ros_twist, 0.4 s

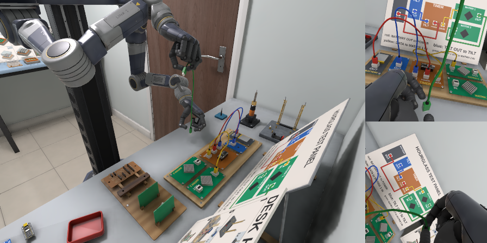R 543 57 318, 28 -32 -91, 94 28 19, 0, tips 18 36 106, 19 54 108, 7 45 63, -10 42 56, -22 42 51. L 514 122 58, 27 -68 -68, -93 -37 0, 16, tips 17 -26 106, 17 -68 108, 6 -45 71, -10 -41 62, -22 -39 56. Base. Camera 913 -362 491, -57 63 -53, 74 68 1

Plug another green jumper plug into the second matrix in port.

right_twist: {linear: {x: 0.000, y: 0.002, z: 0.000}, angular: {x: 0.00, y: 0.00, z: 0.00}}
right_gripper: {position: 0.000}
right_thumb: {thumb_x: 0.000, thumb_y: 0.000, thumb_z: 0.000}
right_index: {index_x: 0.000, index_y: 0.000, index_z: 0.000}
right_middle: {middle_x: 0.000, middle_y: 0.000, middle_z: 0.000}
right_ring: {ring_x: 0.000, ring_y: 0.000, ring_z: 0.000}
right_little: {little_x: 0.000, little_y: 0.000, little_z: 0.000}
left_twist: {linear: {x: -0.007, y: 0.048, z: 0.028}, angular: {x: 0.24, y: 0.06, z: -0.13}}
left_gripper: {position: 0.015}
left_thumb: {thumb_x: 0.000, thumb_y: 0.000, thumb_z: 0.000}
left_index: {index_x: 0.000, index_y: 0.000, index_z: 0.000}
left_middle: {middle_x: 0.000, middle_y: 0.001, middle_z: 0.002}
left_ring: {ring_x: 0.000, ring_y: 0.001, ring_z: 0.003}
left_little: {little_x: 0.000, little_y: -0.001, little_z: 0.003}
cmd_vel: {linear: {x: 0.000, y: 0.000}, angular: {z: 0.000}}
